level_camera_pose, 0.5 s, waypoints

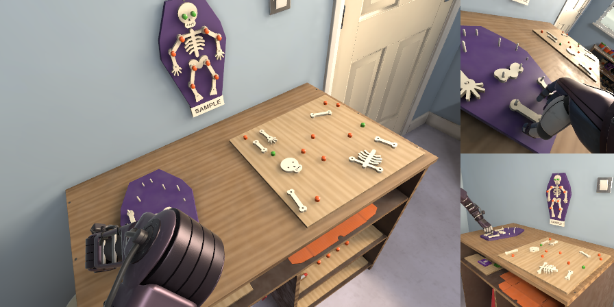R -260 613 319, -19 98 10, 74 7 67, 28, tips 13 13 104, 13 71 103, 6 37 62, -9 34 55, -18 33 49. Base. Camera 640, -9 69 72, 99 13 0
R435653330481598510574507567028t500500500i500500500m500500500r500500500l500500500 B500500500

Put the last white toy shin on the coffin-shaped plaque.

R435646330481598510573507568026i500495502
